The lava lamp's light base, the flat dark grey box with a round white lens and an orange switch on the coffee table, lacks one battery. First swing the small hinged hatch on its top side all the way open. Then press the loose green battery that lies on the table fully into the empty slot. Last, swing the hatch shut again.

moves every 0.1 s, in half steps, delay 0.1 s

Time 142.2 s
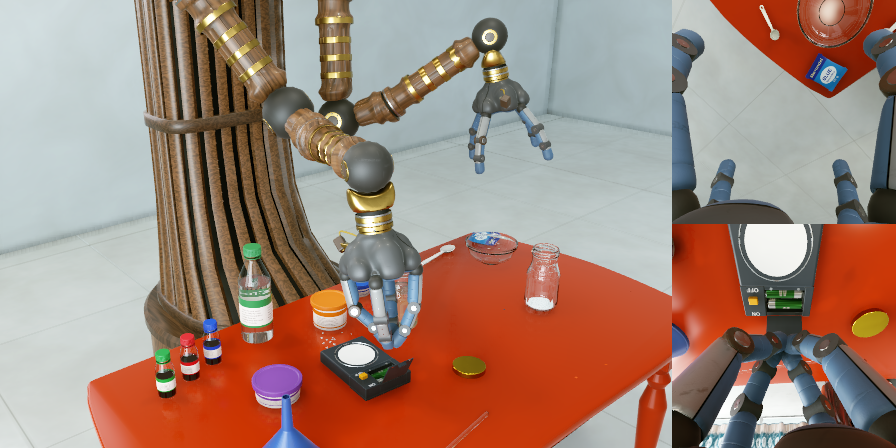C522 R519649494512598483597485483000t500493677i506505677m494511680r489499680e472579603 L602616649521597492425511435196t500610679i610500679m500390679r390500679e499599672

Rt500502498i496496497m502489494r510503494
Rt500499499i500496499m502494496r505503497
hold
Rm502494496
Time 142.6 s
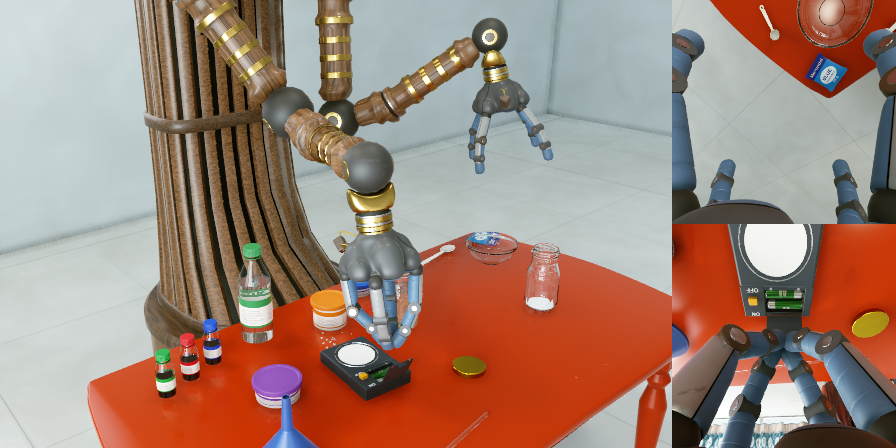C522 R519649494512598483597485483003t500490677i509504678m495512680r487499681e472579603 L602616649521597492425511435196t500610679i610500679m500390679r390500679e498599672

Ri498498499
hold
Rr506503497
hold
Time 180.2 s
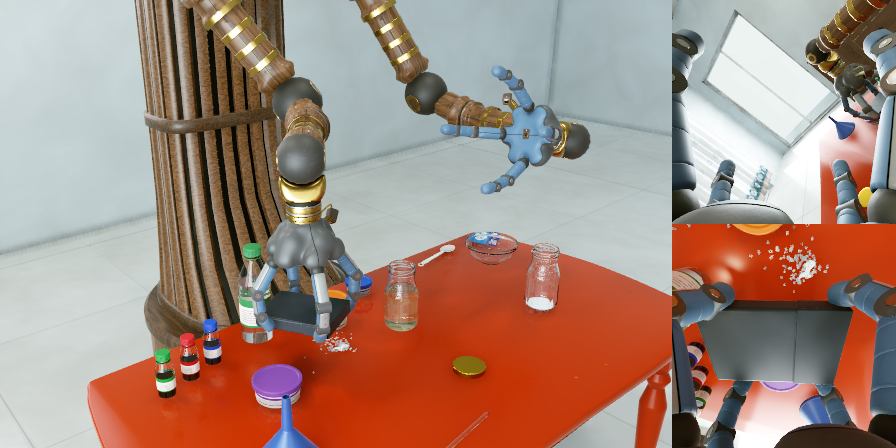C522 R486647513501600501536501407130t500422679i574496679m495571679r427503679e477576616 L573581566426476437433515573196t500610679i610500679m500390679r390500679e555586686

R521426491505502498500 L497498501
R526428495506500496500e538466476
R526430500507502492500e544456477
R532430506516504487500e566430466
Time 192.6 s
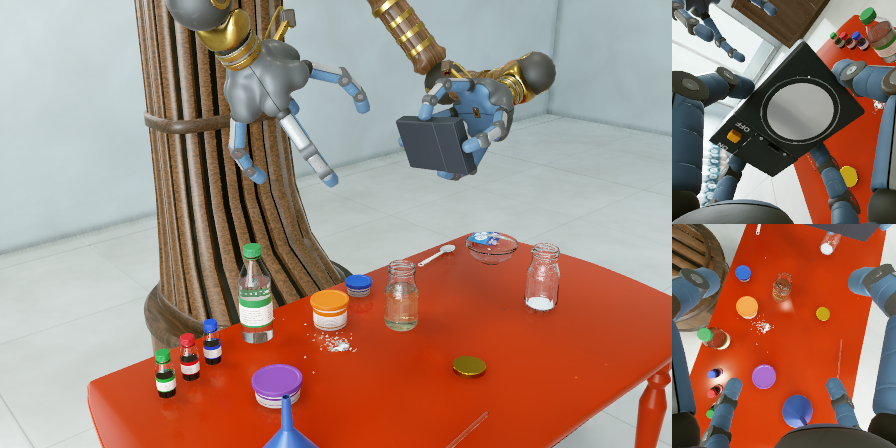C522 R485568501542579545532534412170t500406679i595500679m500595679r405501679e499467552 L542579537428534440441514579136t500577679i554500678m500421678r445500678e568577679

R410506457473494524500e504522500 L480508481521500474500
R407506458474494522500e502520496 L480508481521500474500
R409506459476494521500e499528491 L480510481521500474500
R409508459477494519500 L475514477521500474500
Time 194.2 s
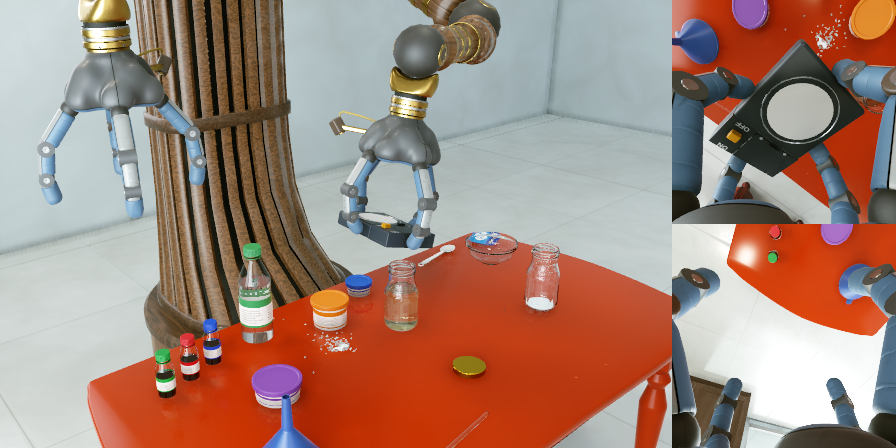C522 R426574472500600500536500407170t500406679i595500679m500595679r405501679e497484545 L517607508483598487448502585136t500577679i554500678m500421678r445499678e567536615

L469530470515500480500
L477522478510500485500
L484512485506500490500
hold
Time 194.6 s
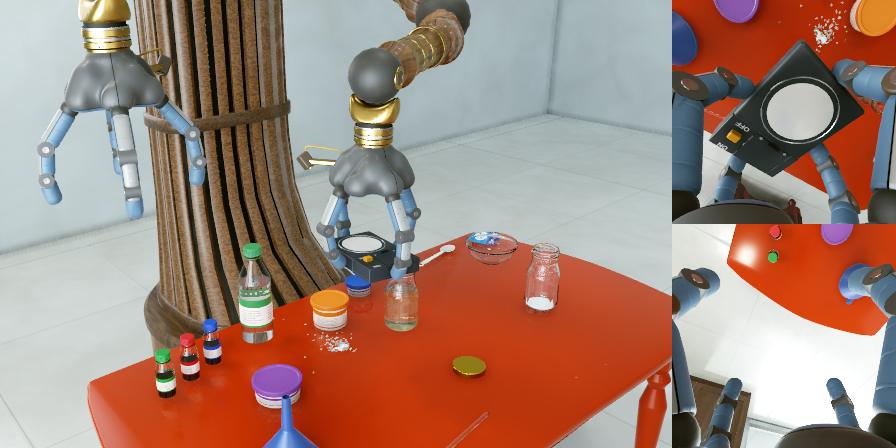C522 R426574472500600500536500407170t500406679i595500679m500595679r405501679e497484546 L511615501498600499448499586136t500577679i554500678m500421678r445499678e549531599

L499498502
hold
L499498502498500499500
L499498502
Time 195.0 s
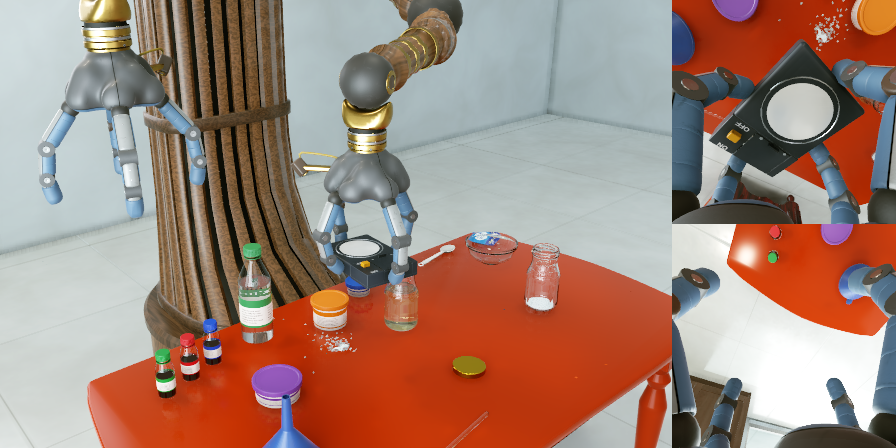C522 R426574472500600500536500407170t500406679i595500679m500595679r405501679e497484546 L510616501500600501448499585136t500577679i554500678m500421678r445499678e547531597

hold
R501498503
R503496503 L502496505
hold
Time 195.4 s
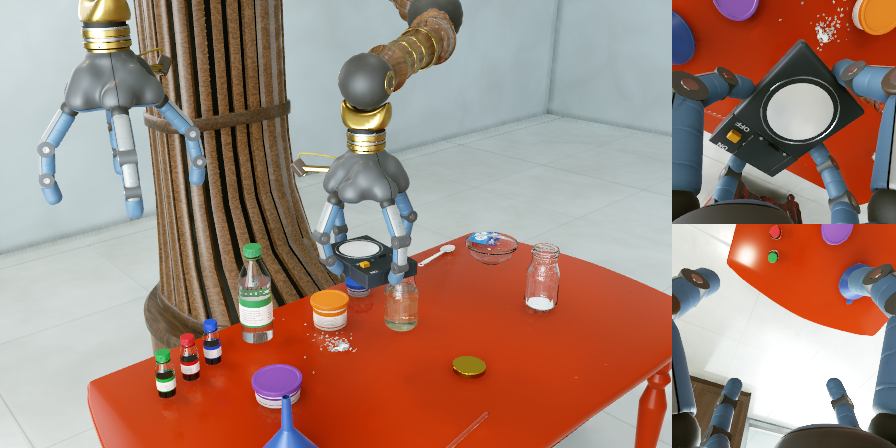C522 R426574472500600500536500407170t500406679i595500679m500595679r405501679e497484546 L510616500500600500448500585136t500577679i554500678m500421678r445499678e547531597

hold
R500498504
hold
R501502503 L499500502
R499512502e500522500 L501510503e496506494
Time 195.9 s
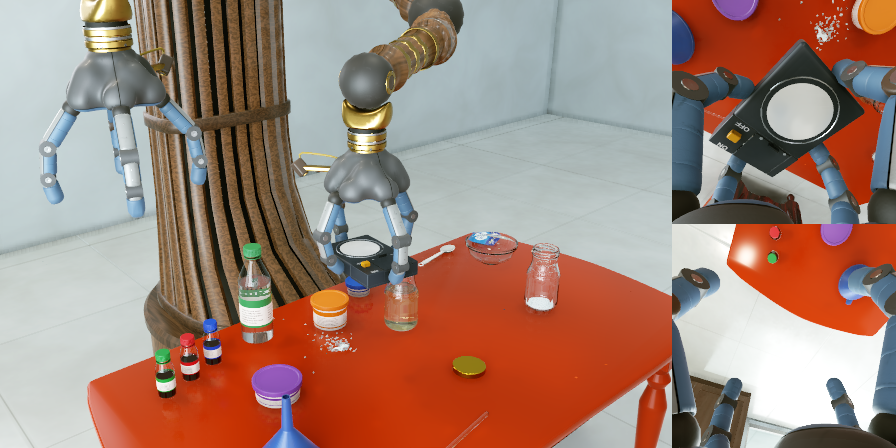C522 R427574472500600500536500407170t500406679i595500679m500595679r405501679e497484546 L510616501500600500448500585136t500577679i554500678m500421678r445499678e547531598

R499524502e500536500 L501524503e498522495
R501538503e500546500 L501536503e495538496
R501548503e500550500 L499546502e491544496
R499546502e499550497 L499546502e491544496
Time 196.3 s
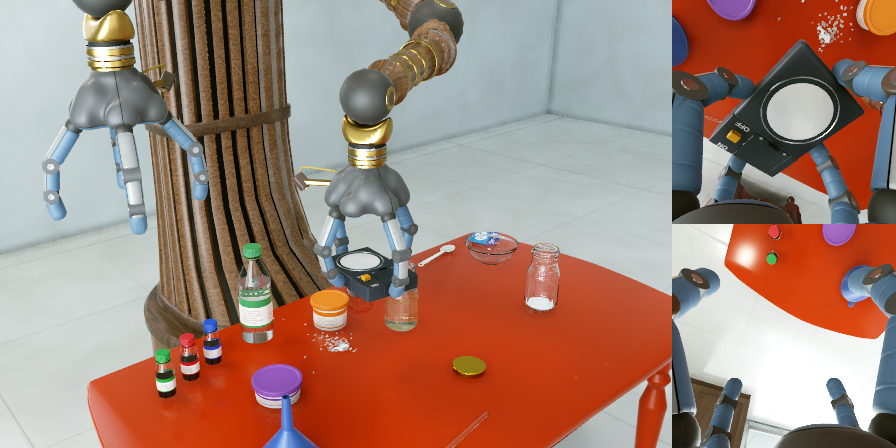C522 R427581472500600500536500407170t500406679i595500679m500595679r405501679e497490546 L510623501500600500448500585136t500577679i554500678m500421678r445499678e547535597

R499540502e498546499 L498540504e494542498
R499536502e500544500 L501534503e496540498
R500536504e500542500 L501534503e494540498
R501534503e500542500 L501534503e494538498
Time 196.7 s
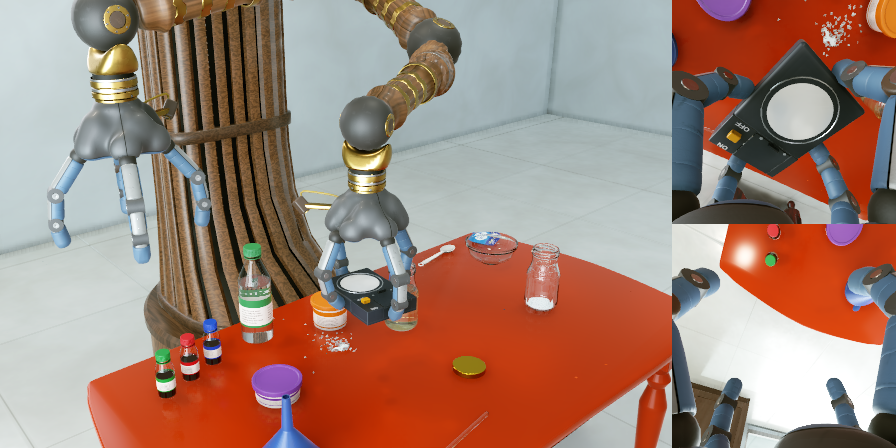C522 R427592472500600500536500407170t500406679i595500679m500595679r405501679e497502546 L510634501500600500448500585136t500577679i554500678m500421678r445499678e547547597

R499534502e500542500 L499534502e495536496
R499538502e498544499 L499536502e495540496
R499540502e500546500 L499540502e494544498
R501536503e500544500 L501536503e496542498
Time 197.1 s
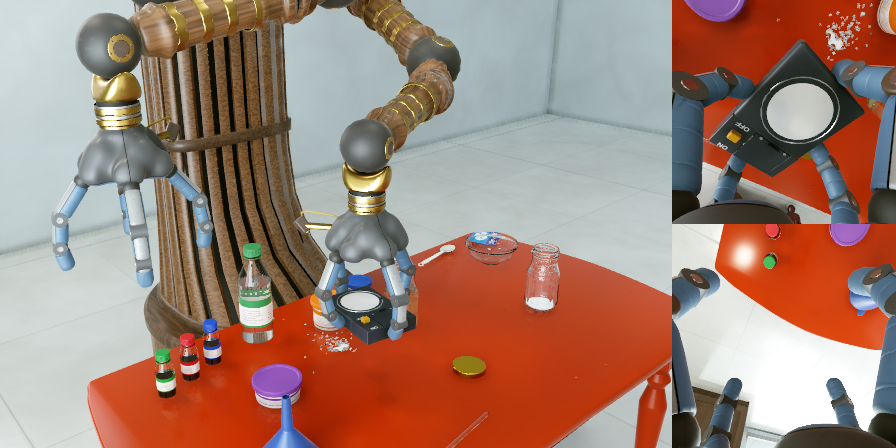C522 R427600472500600500536500407170t500406679i595500679m500595679r405501679e497509546 L510642501500600500448500585136t500577679i554500678m500421678r445499678e547553597

R501528503e500538500 L501526503e499536497
R501514503e500526500 L501512503e499524497
Re500510500
Re499504497 L499496502e493500497
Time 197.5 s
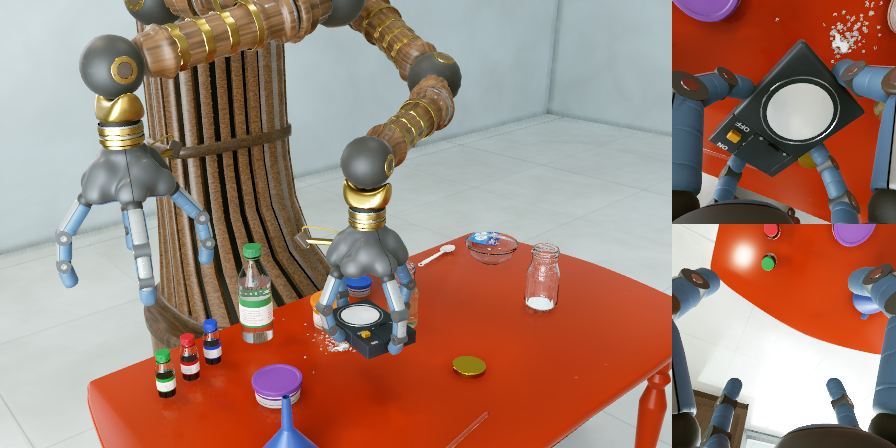C522 R427605472500600500536500407170t500406679i595500679m500595679r405501679e497516546 L510647501500600500448500585136t500577679i554500678m500421678r445499678e548561597

Le491496496
hold
hold
R499498502 L501520503
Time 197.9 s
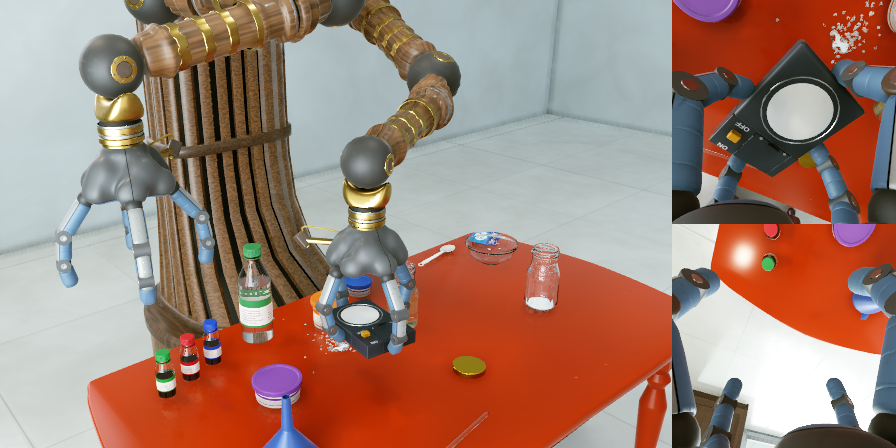C522 R427605472500600500536500407170t500406679i595500679m500595679r405501679e497516546 L510647501500600500448500585136t500577679i554500678m500421678r445499678e547561597

L501542503
L498560504
L499566502
L501556503
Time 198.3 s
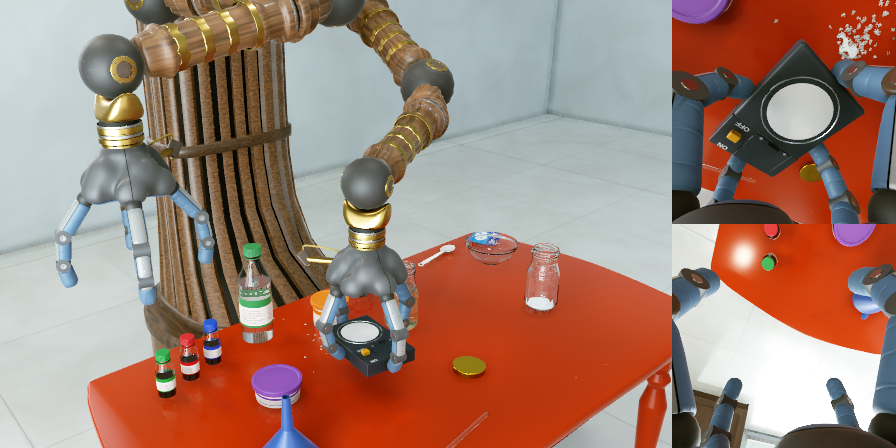C522 R427605472500600500536500407170t500406679i595500679m500595679r405501679e497516546 L510658501500600501448499585136t500577679i554500678m500421678r445499678e544565597

L501542503
L501528503
L498522504
L499514502e490500494
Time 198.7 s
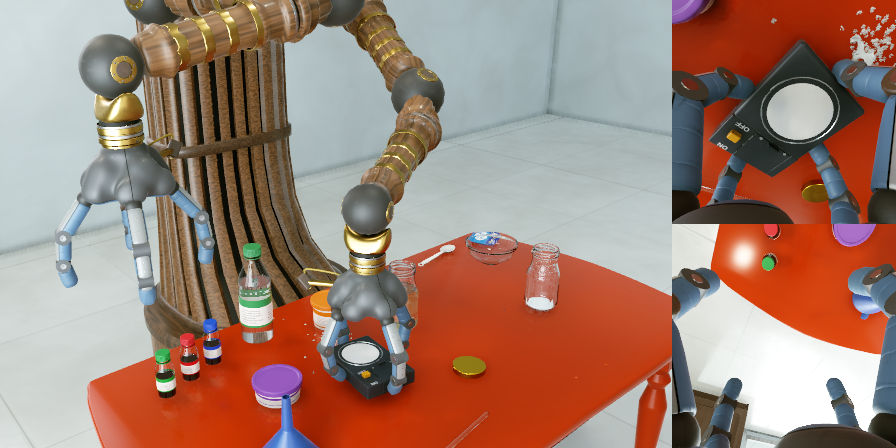C522 R427605472500600500536500407170t500406679i595500679m500595679r405501679e497516546 L510667501500600500448500585136t500577679i554500678m500421678r445499678e539569597

L500508500
L502504501
L500504504
hold
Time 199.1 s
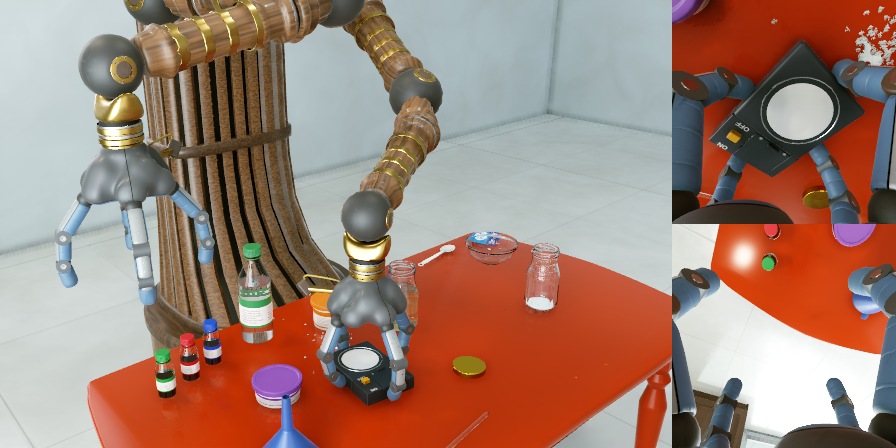C522 R427605472500600500536500407170t500406679i595500679m500595679r405501679e497516546 L510669501500600500448500585136t500577679i554499678m500421678r445499678e538569597

hold
Lt500484499i478499494m500525498r522500494
Lt500495500i492500499m500509500r508500499
Lt500501500i501500500m500499500r499500500
Lt500501500i501500500m500499500r499500500
L501502503t500502500i501500500m500499500r499500500
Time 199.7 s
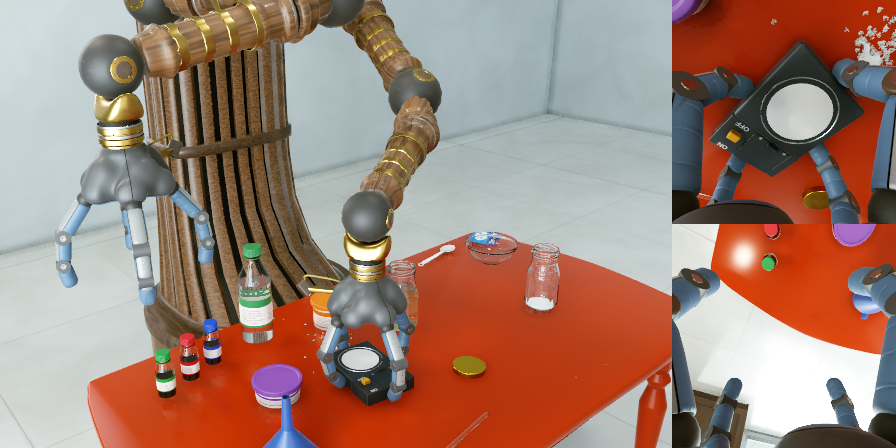C522 R427605472500600500536500407170t500406679i595500679m500595679r405501679e497516546 L510669501500600501448499585138t500578679i555499679m500420679r444499679e538569597

Lt500502500i502500500m500499500r498500500
Lt500505500i507500500m500495500r493500500
Lt500510500i521500500m500490500r479500500
Lt500513500i536500498m500486500r464501498
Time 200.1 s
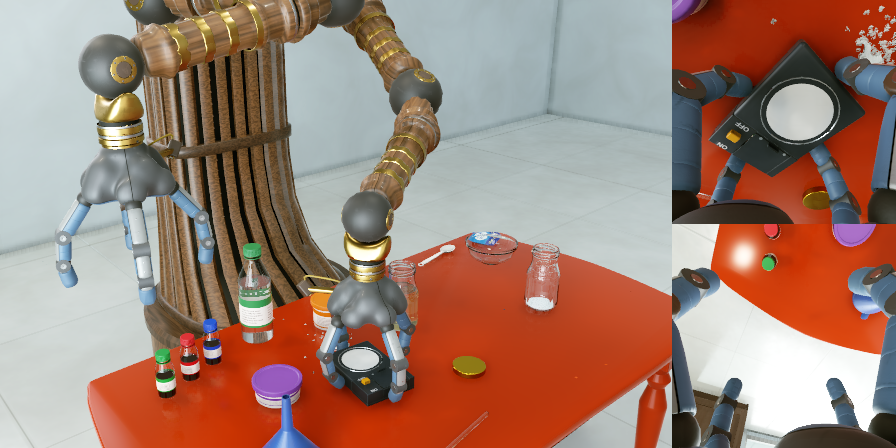C522 R427605472500600500536500407170t500406679i595500679m500595679r405501679e497516546 L510670501500600500448500585144t500581679i558500679m500417679r441499679e538569597

Lt500513500i543500496m500486500r459501496
Lt500507500i535500495m500492500r469501496
Lt500501500i510500499m500498500r495500500
Lt500498500i492500502m500501500r508500502
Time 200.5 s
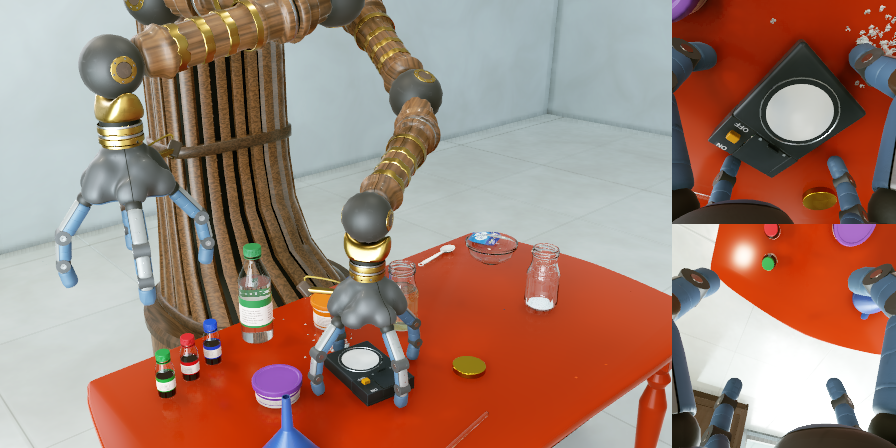C522 R427605472500600500536500407170t500406679i595500679m500595679r405501679e497516546 L510670501500600500448500585175t500596679i602500676m500402679r399500676e538570597

Lt500497500i487500503r511500503
L499498502t500497500m500501500
Li496500501m500501500
Lt500502500m500502500
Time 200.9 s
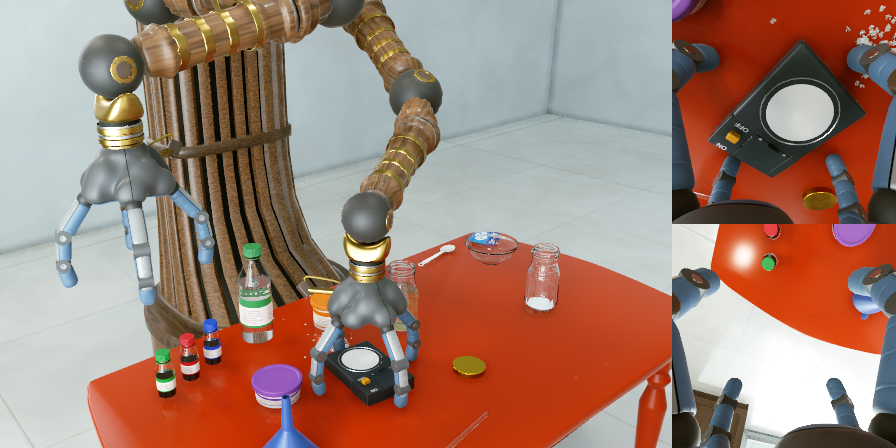C522 R427605472500600500536500407170t500406679i595500679m500595679r405501679e497516546 L510670501500600500448500585171t500593679i593500678m500403679r407500679e538570597

Lt500499500m500505500
Lt500497501i490500501m500508501r509500501
Lt500487501i476500501m500521502r523500501
Lt500480501i466500500m500531501r534500500
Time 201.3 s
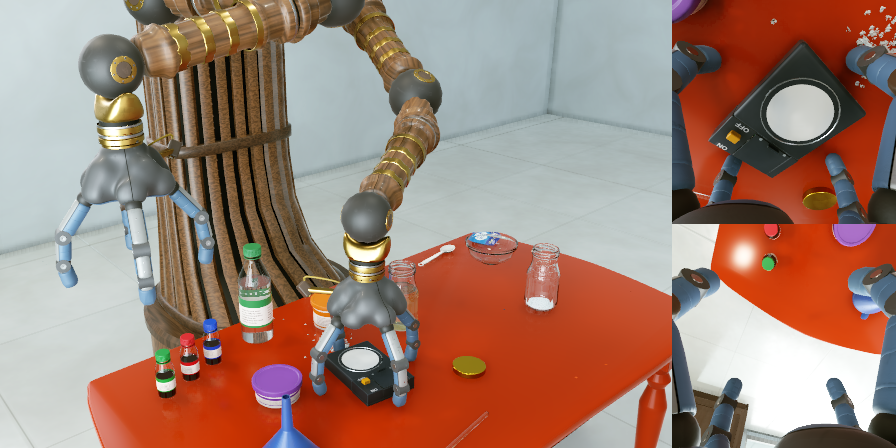C522 R427605472500600500536500407170t500406679i595500679m500595679r405501679e497516546 L510670501500600500448500585165t500591679i591500678m500407679r408500679e538569597

Lt500504499i509500500m500496499r493500499
Li522500499m500485498r478500499
Lt500513499i527500499m500482498r471500498
Lt500504500i517501498m500493499r488500499
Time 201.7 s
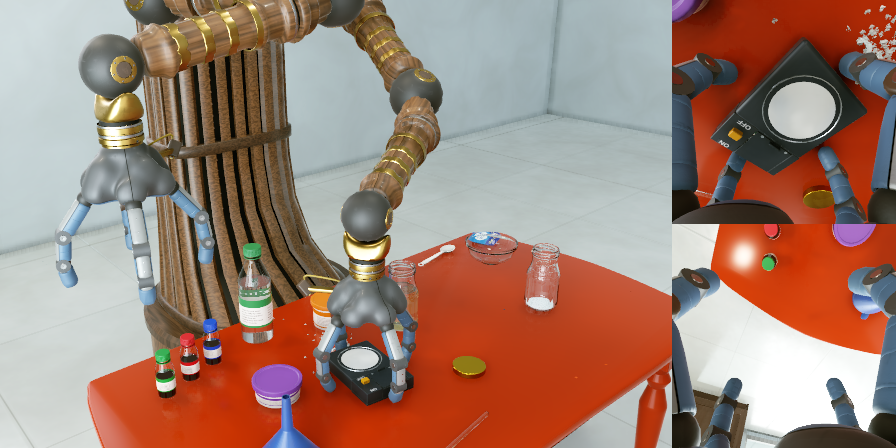C522 R427605472500600500536500407170t500406679i595500679m500595679r405501679e497516546 L510669501500600500448500585155t500588679i582500680m500413680r416500680e539569597

Li510501498m499500500r496500499
Lt500499500m500502500r503500500
Li497500500m500503500r504500500
Li493500501
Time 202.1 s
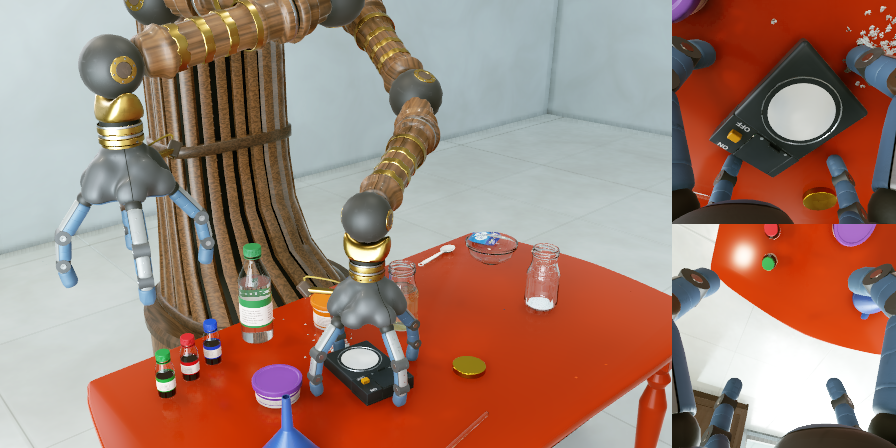C522 R427605472500600500536500407170t500406679i595500679m500595679r405501679e497516546 L510670501500600500448500585167t500592679i599500678m500406679r405500678e538570597

hold
Lt500499500
Lm500502501
Li498499501m500501501
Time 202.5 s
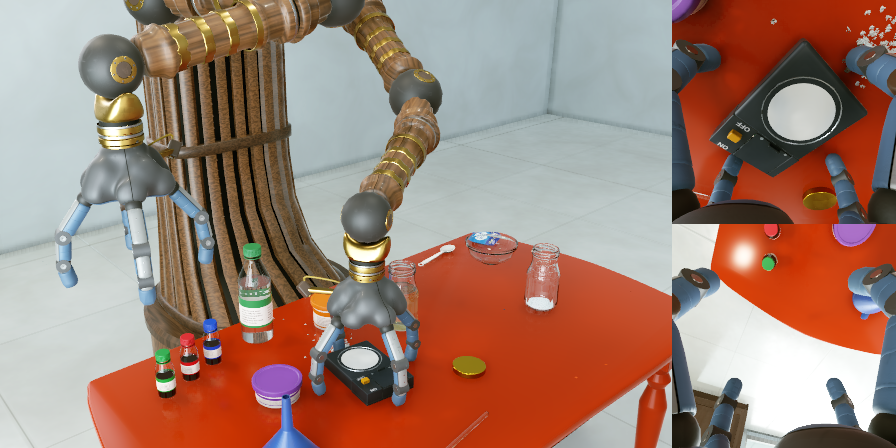C522 R427605472500600500536500407170t500406679i595500679m500595679r405501679e497516546 L510670501500600500448500585165t500592679i593500678m500408678r407500678e538570597

hold
Lr501500500
hold
hold
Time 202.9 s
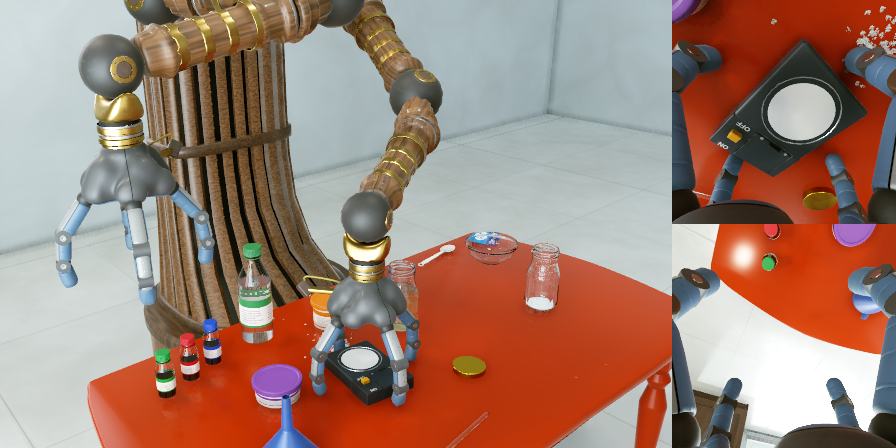C522 R427605472500600500536500407170t500406679i595500679m500595679r405501679e497516546 L510670501500600500448500585164t500591679i592500679m500408679r408500678e539570597

L501488503i499500500
L501472503
L499460502
L498456504m500499500
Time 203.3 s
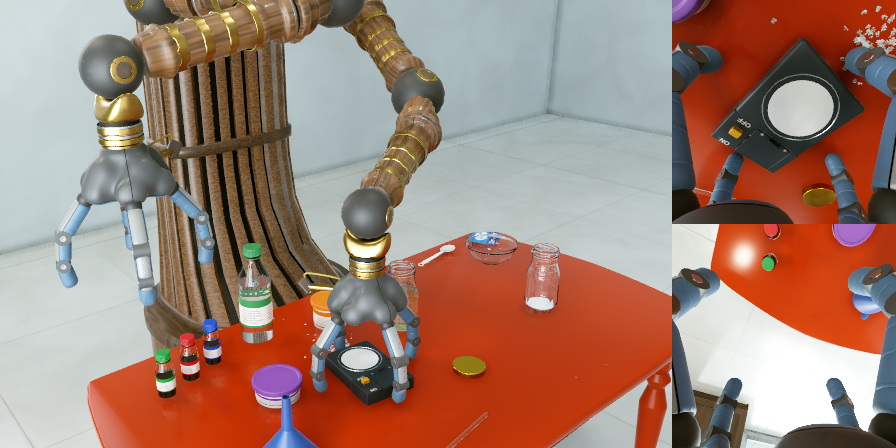C522 R427605472500600500536500407170t500406679i595500679m500595679r405501679e497516546 L511667501500600500448500585163t500591679i592500679m500409679r408500678e540569597

L499448502
L502438501
L499424502e518466492
L499414502e520460493
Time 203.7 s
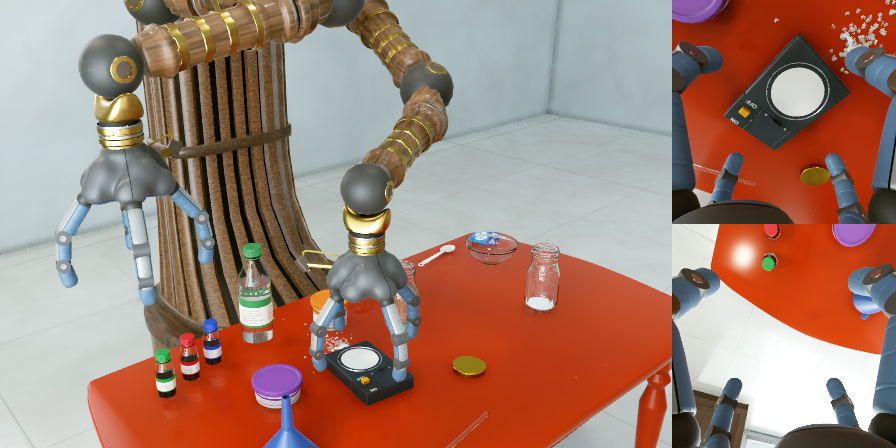C522 R427605472500600500536500407170t500406679i595500679m500595679r405501679e497516546 L510656501500600500448500585164t500591679i591500679m500408679r408500678e544565598

L501412503e518462492
L498422504
L499438502
L502458501
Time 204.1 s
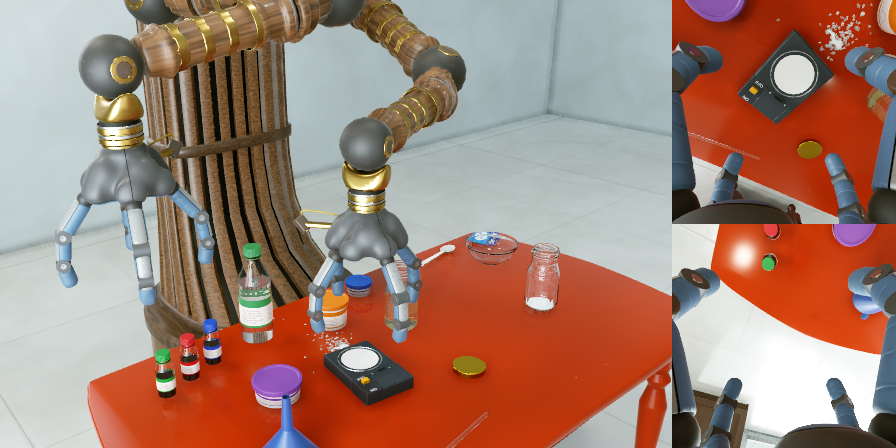C522 R427605472500600500536500407170t500406679i595500679m500595679r405501679e497516546 L510638501500600500448501585164t500591679i591500679m500408679r408500678e550558597

L502474501
hold
hold
hold
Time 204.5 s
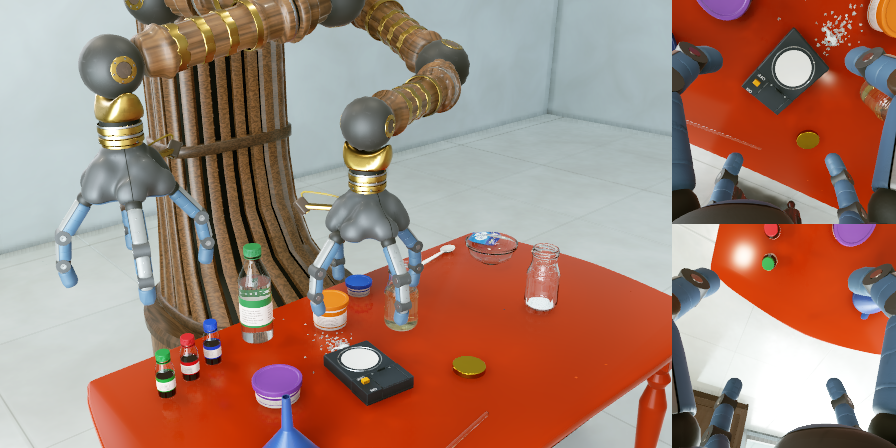C522 R427605472500600500536500407170t500406679i595500679m500595679r405501679e497516546 L510632501500600500448500585164t500591679i591500679m500408679r408500678e551555597

hold
hold
hold
hold
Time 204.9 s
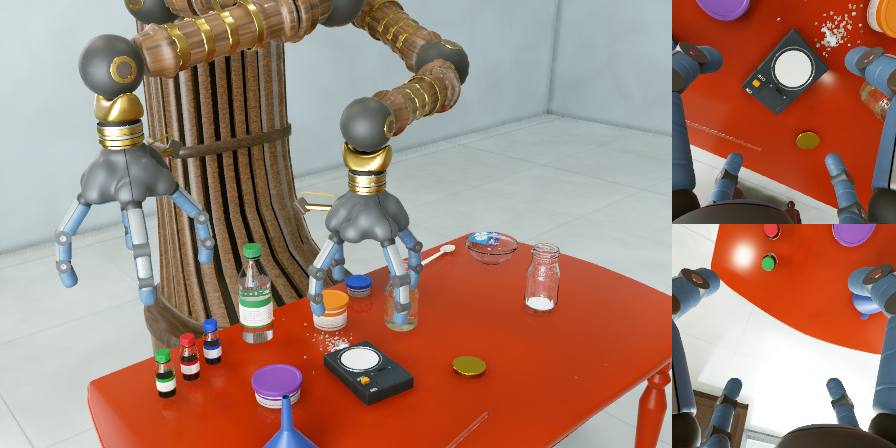C522 R427605472500600500536500407170t500406679i595500679m500595679r405501679e497516546 L510632501500600500448500585164t500591679i591500679m500408679r408500678e551555597

hold
hold
hold
hold
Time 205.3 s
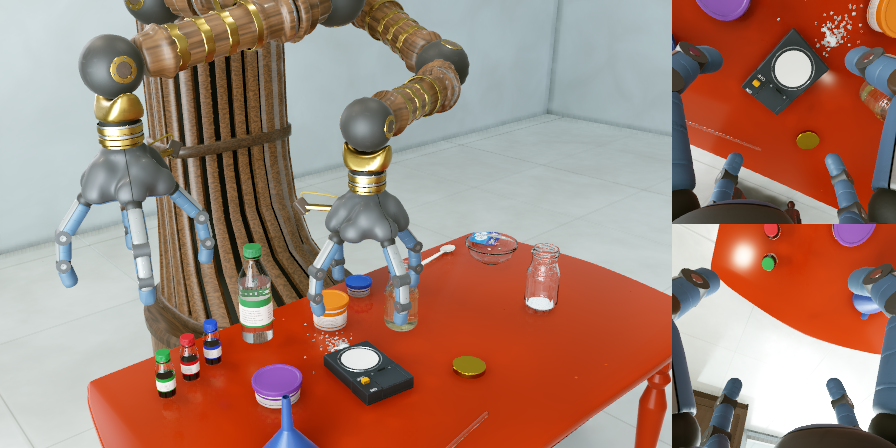C522 R427605472500600500536500407170t500406679i595500679m500595679r405501679e497516546 L510632501500600500448500585164t500591679i591500679m500408679r408500678e551555597

done
